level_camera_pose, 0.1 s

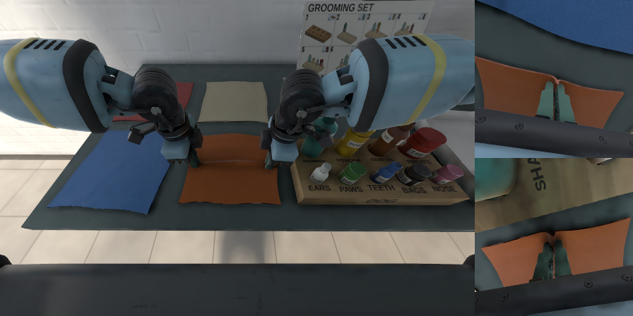R 89 368 245, -9 100 1, -3 1 -100, 5. L -119 368 250, 10 100 0, 2 -1 100, 5. Base. Head 0 54. Camera 385, 0 81 58, 100 0 0
R522592311491600501497501400005 L470592312510600500502499600005 B500500500 E500500

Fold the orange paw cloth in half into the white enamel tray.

R523591311491600501497501400005 L470591312510600500501500600004
